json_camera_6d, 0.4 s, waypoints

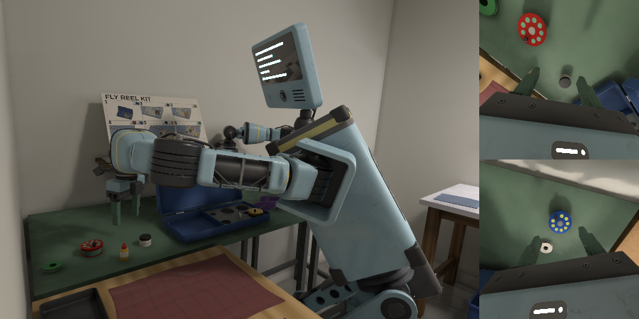R -58 64 1495, -4 98 18, 46 -14 88, 73. L -340 171 849, -8 98 19, 30 -15 94, 72. Base. Camera 432, 5 -98 -18
{"right": {"position": [-0.058, 0.064, 1.495], "rotation": [-0.889, -0.116, 0.443, 0.456, -0.144, 0.878], "gripper": 0.073}, "left": {"position": [-0.340, 0.171, 0.849], "rotation": [-0.951, -0.135, 0.279, 0.299, -0.153, 0.942], "gripper": 0.072}, "base": [0.000, 0.000, 0.000]}

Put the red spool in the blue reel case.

{"right": {"position": [-0.058, 0.064, 1.496], "rotation": [-0.889, -0.116, 0.443, 0.456, -0.144, 0.878], "gripper": 0.073}, "left": {"position": [-0.423, 0.173, 0.797], "rotation": [-0.953, -0.097, 0.285, 0.297, -0.144, 0.944], "gripper": 0.072}, "base": [0.000, 0.000, 0.000]}
